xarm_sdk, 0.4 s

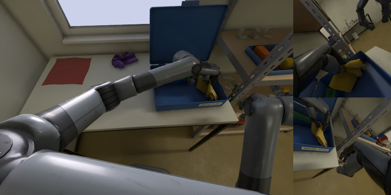R 423 -341 934, 0 0 -100, 93 -36 0, 24, tips 17 27 123, 25 67 125, 6 68 125, -14 67 121. L 593 -239 907, 10 -38 -92, -23 89 -39, 0, tips 16 -36 125, 24 -52 125, 6 -52 126, -13 -48 121. Base. Head 10 56. Camera 120 12 1396, 55 10 -83, 17 -99 0
right.set_servo_cartesian([423.0, -340.7, 934.3, 179.8, 0.2, 68.7])
right.set_gripper_position(214)
right.move_thumb(17.0, 26.7, 123.4)
right.move_index(25.4, 67.3, 124.7)
right.move_middle(5.6, 67.5, 124.9)
right.move_ring(-14.4, 67.1, 121.3)
left.set_servo_cartesian([593.4, -238.6, 907.5, -156.8, 0.1, -165.4])
left.set_gripper_position(0)
left.move_thumb(15.9, -36.1, 124.6)
left.move_index(23.9, -52.2, 125.1)
left.move_middle(5.6, -51.9, 126.4)
left.move_ring(-12.6, -47.7, 121.3)
base.move(0.0, 0.0, 0.0)
head.move(9.9, 56.0)

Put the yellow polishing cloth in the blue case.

right.set_servo_cartesian([423.1, -340.7, 934.3, 179.8, 0.2, 68.7])
right.move_thumb(17.0, 26.8, 123.4)
right.move_index(25.0, 67.6, 124.8)
right.move_middle(5.6, 67.6, 124.6)
right.move_ring(-14.8, 67.1, 121.3)
left.set_servo_cartesian([588.5, -218.8, 890.8, -155.2, 0.0, -165.7])
left.move_thumb(20.1, -66.8, 111.8)
left.move_index(22.9, -36.7, 118.2)
left.move_middle(5.6, -39.9, 120.3)
left.move_ring(-13.1, -47.6, 121.3)
